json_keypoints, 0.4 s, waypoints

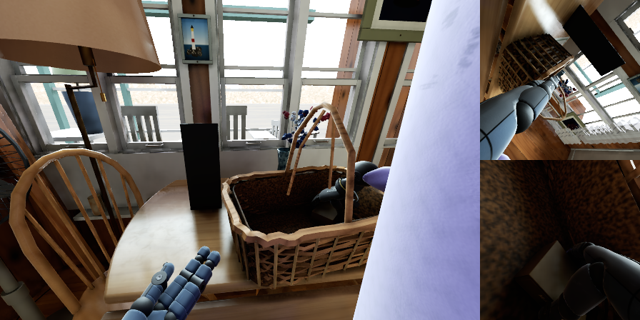R 262 -643 31, -20 -22 -95, 97 -14 -17, 69, tips 17 4 107, 26 89 107, 7 89 107. L 346 -113 251, 15 -50 85, -13 84 52, 26, tips 51 -88 63, 26 -130 85, 7 -130 85. Head -50 20. Camera 207 -73 409, 60 -72 -34, -77 -64 0
{"right": {"points": [286.2, -616.0, 145.9, 219.0, -636.3, 38.9, 305.8, -649.2, 23.8], "thumb": [16.9, 4.5, 106.8], "index": [26.3, 89.0, 107.3], "middle": [7.2, 89.0, 107.3]}, "left": {"points": [327.6, -52.9, 149.4, 342.8, -94.0, 263.4, 348.7, -132.6, 239.5], "thumb": [51.5, -88.3, 63.2], "index": [26.3, -129.7, 84.8], "middle": [7.2, -129.7, 84.8]}, "head": [-0.878, 0.349]}

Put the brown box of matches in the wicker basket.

{"right": {"points": [286.3, -616.0, 144.5, 211.9, -635.0, 39.0, 311.8, -649.8, 21.0], "thumb": [16.6, -15.4, 102.0], "index": [26.3, 100.4, 101.0], "middle": [7.2, 97.4, 103.0]}, "left": {"points": [327.5, -52.9, 149.4, 342.8, -94.2, 263.3, 348.5, -132.5, 239.7], "thumb": [51.1, -88.5, 63.3], "index": [26.3, -129.9, 84.5], "middle": [7.2, -128.7, 84.7]}, "head": [-0.878, 0.347]}
